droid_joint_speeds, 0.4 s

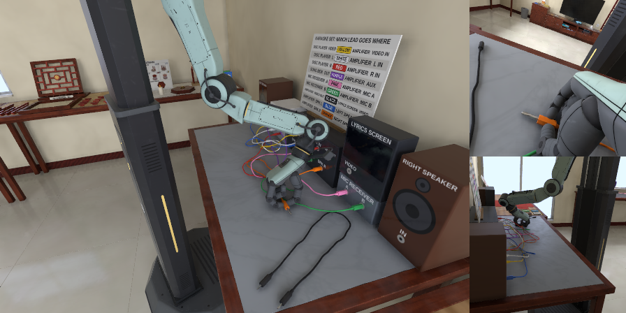R joints 53 11 66 -30 -103 157, 193 -378 796, -12 -27 -96, -91 42 0, 0, tips 22 41 127, 25 67 130, 8 53 78, -13 50 71. Torso joints 803. Base. Camera -223 -792 1310, 45 75 -49, 84 -54 -6

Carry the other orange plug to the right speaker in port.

[0.03, -0.11, 0.48, -0.18, -0.15, -0.49, 1.00, -0.002, -0.011, 0.009, -0.003, 0.010, 0.010, 0.000, 0.003, -0.006, 0.000, 0.003, -0.005, 0.000, 0.000, 0.000, 0.000]
